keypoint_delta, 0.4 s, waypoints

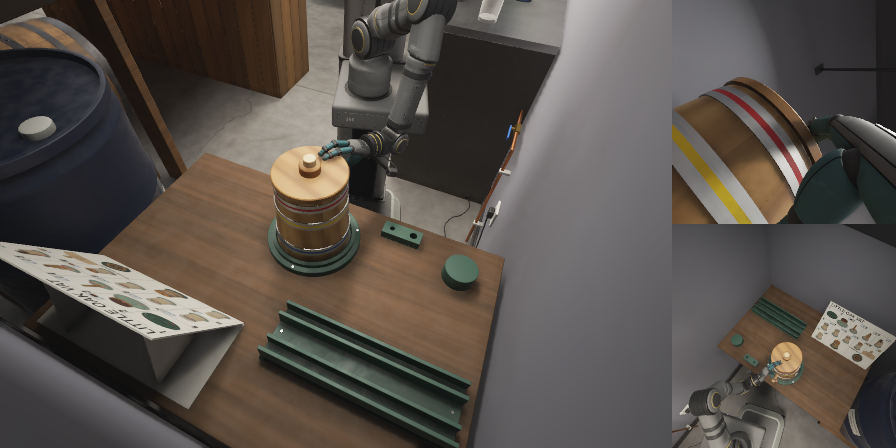R -5 583 634, -79 40 -47, -25 -91 -34, 81, tips 13 -19 99, 17 98 99, 4 98 100. Base. Camera 1557, 1 78 63, 100 -2 0

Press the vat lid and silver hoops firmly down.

R498501499501500498501500499t501500500i500499501m500499501 B500500500
